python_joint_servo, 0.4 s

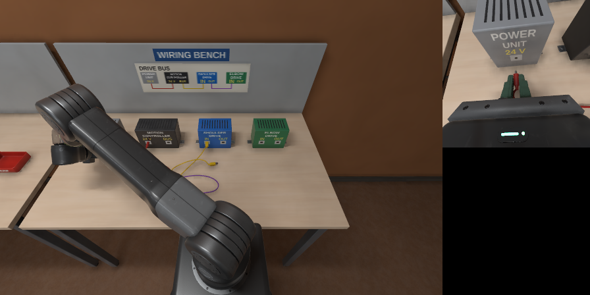R joints -57 74 48 124 -46 -86, 543 566 50, 71 -1 -71, -1 -100 0, 11. Torso joints 537. Base. Head 0 48. Camera -90 3 777, 67 0 -74, 0 -100 0
arm.servo_j([-0.995, 1.283, 0.839, 2.163, -0.804, -1.501])
arm.gripper.move(0.011)
torso.move(0.537)
base.move(0.000, 0.000, 0.000)
head.move(-0.001, 0.837)

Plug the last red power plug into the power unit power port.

arm.servo_j([-0.990, 1.282, 0.839, 2.163, -0.801, -1.504])
arm.gripper.move(0.000)
